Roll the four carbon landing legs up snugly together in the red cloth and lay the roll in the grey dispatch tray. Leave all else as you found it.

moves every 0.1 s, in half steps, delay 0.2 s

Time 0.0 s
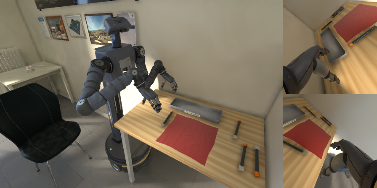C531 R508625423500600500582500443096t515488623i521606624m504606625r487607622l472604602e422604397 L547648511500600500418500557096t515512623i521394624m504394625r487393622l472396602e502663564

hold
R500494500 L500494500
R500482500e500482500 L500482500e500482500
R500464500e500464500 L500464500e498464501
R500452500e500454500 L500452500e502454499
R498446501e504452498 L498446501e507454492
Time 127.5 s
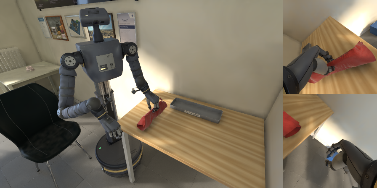C531 R455652392500600500585500447020t515529624i524564625m507565625r490540566l479539559e367637432 L511655451501600500419501559014t514471626i524443626m506442626r490457556l478459551e490647536

hold
hold
hold
hold
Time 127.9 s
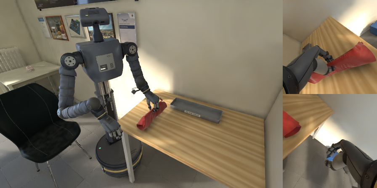C531 R455652392500600500585500447020t515529624i524564625m507565625r490540566l479539559e367637432 L511655451501600500419501559014t514471626i524443626m506442626r490457556l478459551e490647536

hold
hold
hold
hold
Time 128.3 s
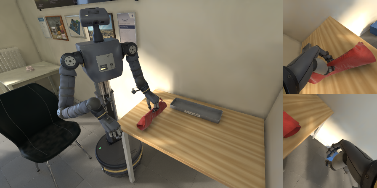C531 R455652392500600500585500447020t515529624i524564625m507565625r490540566l479539559e367637432 L511655451501600500419501559014t514471626i524443626m506442626r490457556l478459551e490647536

hold
L514496496500504500500
L532494492500510500500
L554490489500518500500e551486501
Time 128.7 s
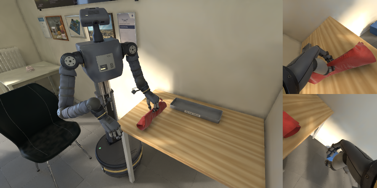C531 R455652392500600500585500447020t515529624i524564625m507565625r490540566l479539559e367637432 L512655451501600500420501560014t514471626i524443626m506442626r490457556l478459551e491647536

L570488486503524501500
L582486483503528501500
L584486482500530500500
L582486483500530500500
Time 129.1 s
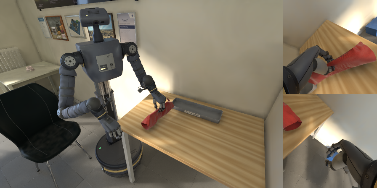C531 R455652392500600500585500447020t515529624i524564625m507565625r490540566l479539559e367638432 L526653448500600501431499572014t514471626i524443626m506442626r490457556l478459551e503643535

L581486485502528499500
L581486490502528499500
L579488495501528502500
L572490500501534502500
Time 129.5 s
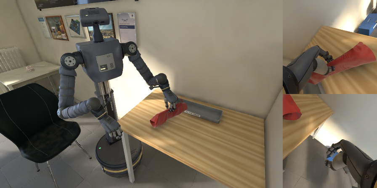C531 R455652392500600500585500447020t515529624i524564625m507565625r490540566l479539559e367638432 L544650444501600502448498586014t514471626i524443626m506442626r490457556l478459551e516637534

L564492506502542499500
L560492510502546499500
L559492515503546501500
L560494517503546501500
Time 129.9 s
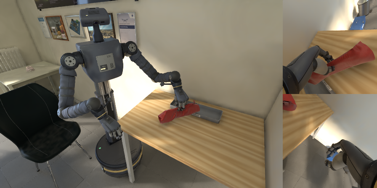C531 R455652392500600500585500447020t515529624i524564625m507565625r490540566l479539559e367638432 L559649445501600504475497597014t514471626i524443626m506442626r490457556l478459551e526628536

L560494517502546499500
L558496517502546499500
L557496520503544501500
L553496524503544501500
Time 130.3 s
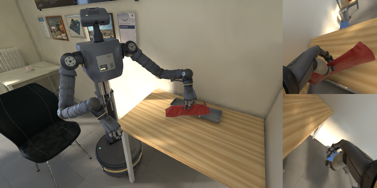C531 R455652392500600500585500447020t515529624i524564625m507565625r490540566l479539559e367638432 L572648449502600505509495599014t514471626i524443626m506442626r490457556l478459551e535620534

L551496530504544498500
L550498539504538498500
L549500550502528499500
L544500563502522499500
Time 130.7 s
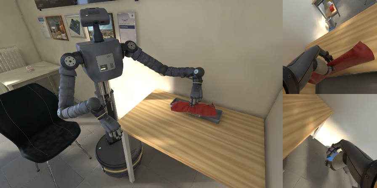C531 R455652392500600500585500447020t515529624i524564625m507565625r490540566l479539559e367638432 L583648456504600507539492592014t514471626i524443626m506442626r490457556l478459551e541611528

L539502572502520499500
L535508572502518499500
L530518566503516501500
L521532546503512501500
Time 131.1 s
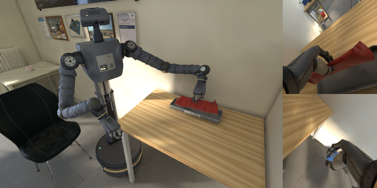C531 R455652392500600500585500447020t515529624i524564625m507565625r490540566l479539559e367638432 L592649470505600507553492585014t514471626i524443626m506442626r490457556l478459551e544606532

L511544524
L504550509
L501550502
L499544498
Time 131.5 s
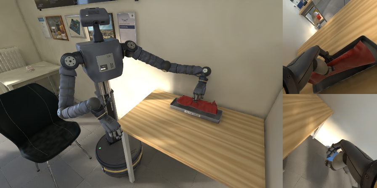C531 R455652392500600500585500447020t515529624i524564625m507565625r490540566l479539559e367638432 L595658477505600508557491582014t514471626i524443626m506442626r490457556l478459551e544606532

L500538500
L498534501
L500530500
L500528500
